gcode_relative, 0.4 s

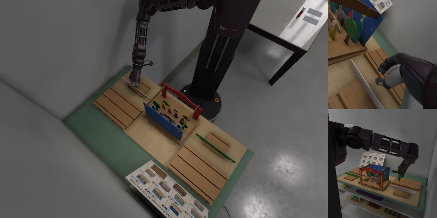R 431 -446 985, 6 -1 -100, 100 -2 6, 17, tips 13 25 104, 20 54 105, 6 54 105, -8 33 56, -18 33 50. Base. Camera 975 -73 1953, -40 -14 -90, -33 94 0

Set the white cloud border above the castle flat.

G91 G1 X-12.7 Y-29.6 Z-32.6 A0.3 B-0.6 C-14.4 S16.8
